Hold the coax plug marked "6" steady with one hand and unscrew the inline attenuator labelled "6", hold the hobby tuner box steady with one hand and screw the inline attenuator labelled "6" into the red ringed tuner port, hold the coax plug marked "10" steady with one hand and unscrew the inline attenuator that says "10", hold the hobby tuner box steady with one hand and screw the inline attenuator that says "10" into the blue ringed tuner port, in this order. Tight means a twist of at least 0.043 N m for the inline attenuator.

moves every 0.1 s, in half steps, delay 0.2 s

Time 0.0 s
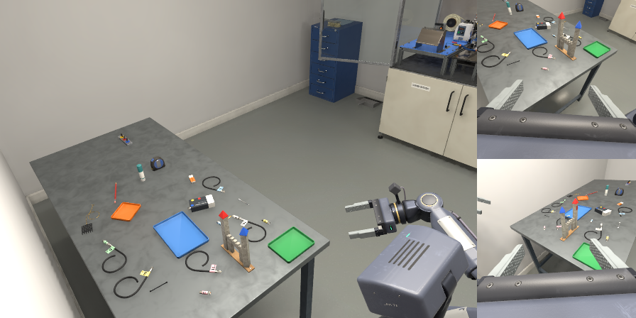C533 R567698449406531515516503599110e637690365 L460709376502548588600502496110e520682277

hold
R500496500 L500498500
R500490500e500490500 L500490500e500490500
R500482500e500480500 L500482500e500480500
R500474500e500472500 L500472500e500470500
R500466500e500466500 L500466500e500464500
R500456500e500458500 L500456500e500458500
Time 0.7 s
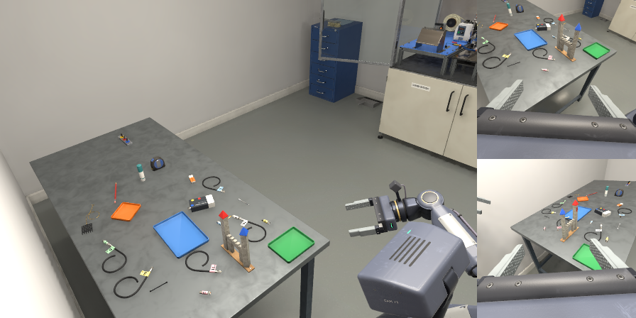C533 R567695449406531515516503599110e636687365 L460706376502548588600502496110e520680277

R500448500e498456501 L500450500e500456500
R500444500e498456501 L500444500e500456500
R500452500e500458500 L500452500e500458500
R500458500e500458500 L500458500e500458500
R500460500e500458500 L500460500e500458500
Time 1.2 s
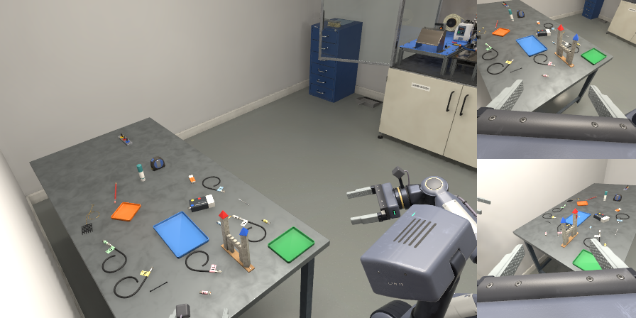C533 R567683449406531515516503599110e636677365 L460695376502548588600502496110e520669277

R500458500e500458500 L500458500e500458500
R500458500e500458500 L500458500e500458500
R500460500e500458500 L500460500e500458500
R500458500e500458500 L500458500e500458500
R500458500e500458500 L500458500e500458500
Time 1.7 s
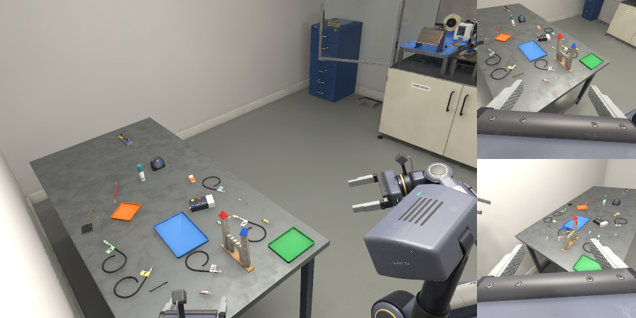C533 R567670449406531515516503599110e636665365 L460682376502548588600502496110e520658277

R498456501e500458500 L500456500e500456500
R498456501e500458500 L498456501e498458501
R500458500e500460500 L498458501e498460501
R500460500e500460500 L500460500e500460500
R500460500e500460500 L500460500e500460500
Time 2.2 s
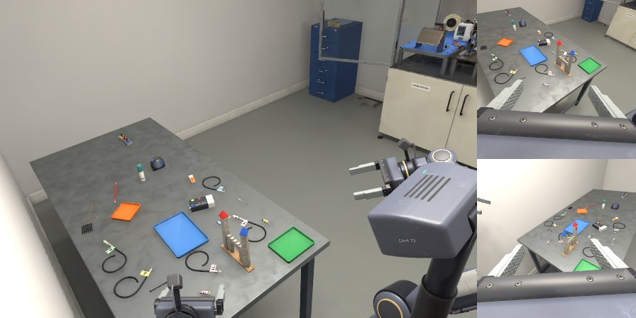C533 R567660449406531515516503599110e636654365 L459672376502548588600502496110e520646277

R500460500e500458500 L501460502e500458500
R500460500e500458500 L501460502e500458500
R500460500e500460500 L500460500e500460500
R500458500e500460500 L499458498e500460500
R500456500e500458500 L500456500e500458500
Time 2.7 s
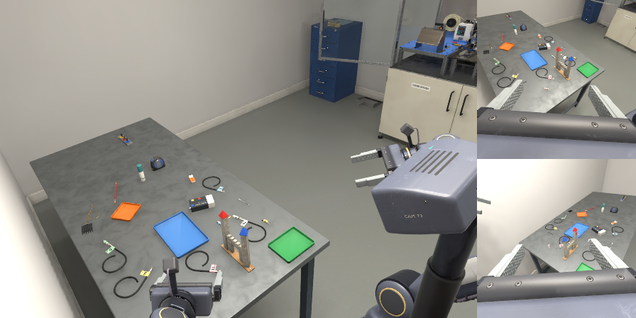C533 R567648449406531515516503599110e636642365 L460660377502548588600502496110e520635277

R500460500e500460500 L500460500e500460500
R500460500e500460500 L500460500e500460500
R500462500e500460500 L500460500e500460500
R500462500e502460499 L500462500e500458500
R500468500e502460499 L500468500e500458500
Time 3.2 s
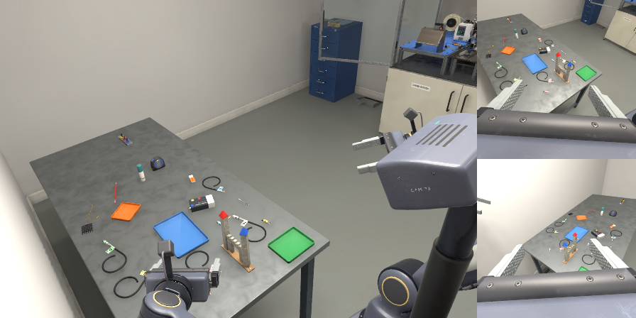C533 R567638449406531515516503599110e636632365 L459650376502548588600502496110e520624277

R500476500e502466499 L500476500e500466500
R500484500e500480500 L500486500e500480500
L500494500
hold
hold
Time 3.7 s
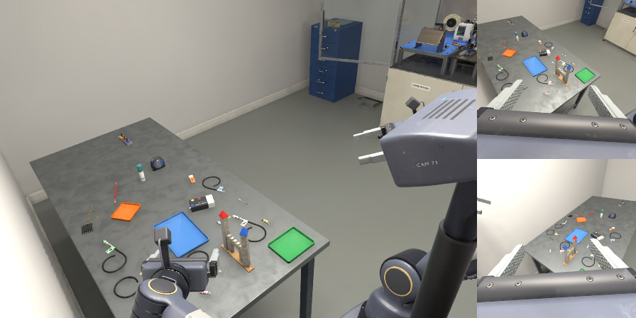C533 R567631449406531515516503599110e637623365 L460642376502548588600502496110e520615277

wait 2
B500496500
B501490501
B502484501
B502478502
B503471502
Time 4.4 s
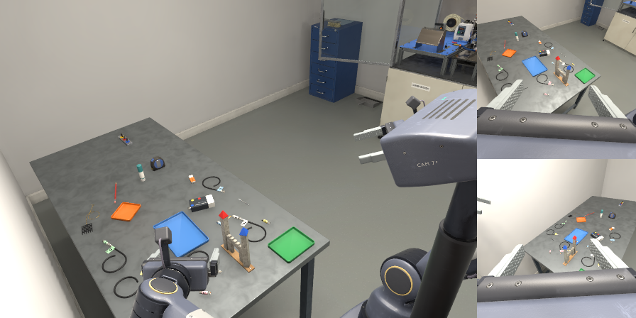C533 R568630450406531515516503599110e638623366 L460642377502548588600502496110e521615278

B504465503
B504460503
B505454504
B505449504
B506444504
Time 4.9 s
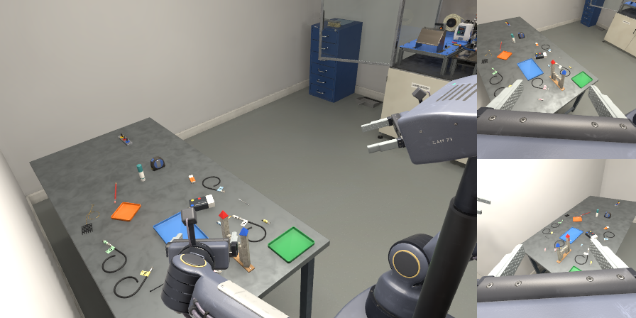C533 R577631463406531514515503599110e648623380 L471642389501548588600502497110e532615291

B506440504
B506437505
B507435505
B507431506
B507430506
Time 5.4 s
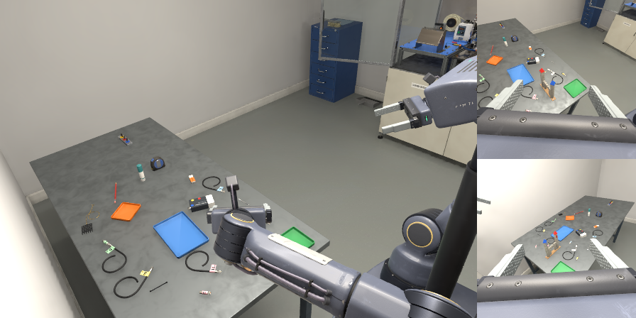C533 R595631488406531512514503599110e667623405 L490642412500548588600502499110e553615314

B507428505
B508427505
B508427506
B508428506
B507429505
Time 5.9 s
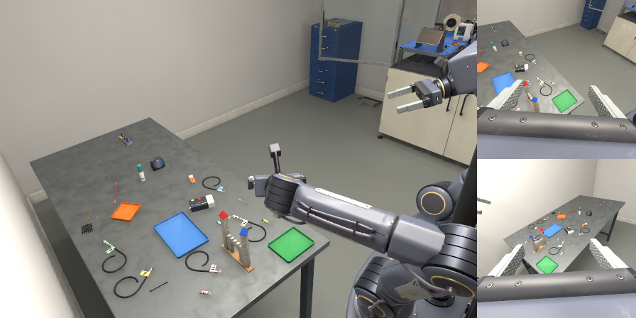C533 R617631518405531510512503599110e690623437 L513642440498548588600502501110e578615344

B507431505
B507430506
B507434505
B507439505
B506441505
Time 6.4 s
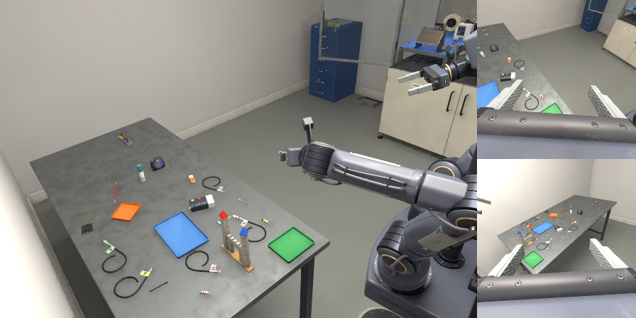C533 R637630549405531508510503599110e713623470 L535642469496548588600502503110e602615374

B505446504
B505450503
B505456503
B504461503
B503466503
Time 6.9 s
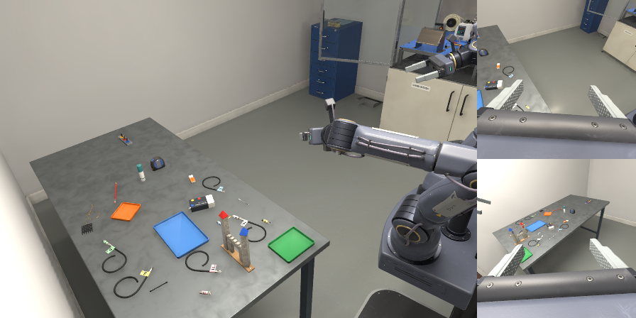C533 R652631572405531507508503600110e730623496 L551642491495548588600502505110e621615399

B503473503
B502479502
B502485501
B501492500
B502496500
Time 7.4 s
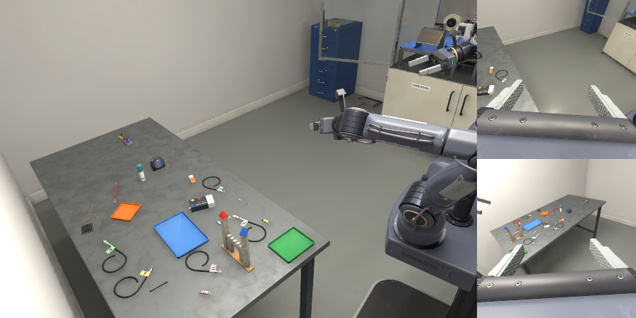C533 R662631589405531506507503600110e739623511 L562642506494548587600502506110e631615412

B508495500
B519489500
R496502508 B530482500
B538476500
B546471500
